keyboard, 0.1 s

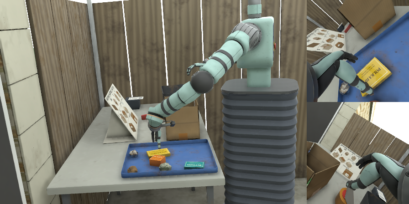R 229 372 2017, -49 82 -31, -85 -53 -7, 52, tips 13 7 104, 18 71 105, 3 72 105. L -29 594 1464, 1 100 0, 20 0 -98, 81, tips 12 11 103, 18 -89 104, 4 -89 105. Base. Camera 660, -2 25 97, 100 8 0

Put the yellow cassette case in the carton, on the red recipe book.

R> x1 L> f12
